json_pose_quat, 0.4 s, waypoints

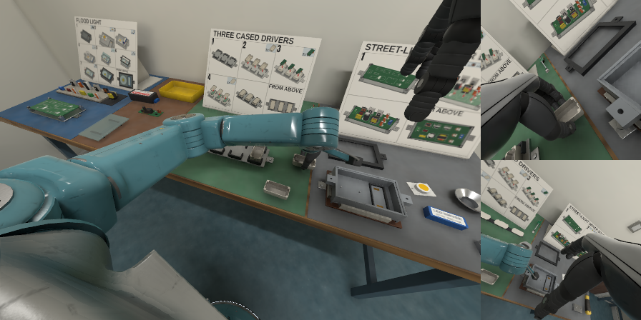R 455 -12 333, 0 0 -100, 100 0 0, 96, tips 15 -12 123, 21 106 124, 4 106 125. L 602 72 25, 4 1 -100, -98 -20 -4, 32, tips 16 -23 124, 21 -70 125, 4 -71 125. Base. Camera 202 44 410, 56 37 -74, 56 -83 0
{"right": {"position": [0.455, -0.012, 0.333], "rotation": [0.000, -0.707, -0.707, 0.000], "gripper": 0.096, "thumb": [0.015, -0.012, 0.123], "index": [0.021, 0.106, 0.124], "middle": [0.004, 0.106, 0.125]}, "left": {"position": [0.602, 0.072, 0.025], "rotation": [0.015, -0.776, 0.630, -0.012], "gripper": 0.032, "thumb": [0.016, -0.023, 0.124], "index": [0.021, -0.070, 0.125], "middle": [0.004, -0.071, 0.125]}, "base": [0.000, 0.000, 0.000]}

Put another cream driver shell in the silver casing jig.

{"right": {"position": [0.454, -0.011, 0.333]}, "left": {"position": [0.594, 0.102, 0.085], "rotation": [0.011, -0.687, 0.727, -0.011], "gripper": 0.017, "thumb": [0.016, -0.027, 0.123], "index": [0.021, -0.066, 0.125], "middle": [0.004, -0.069, 0.125]}}
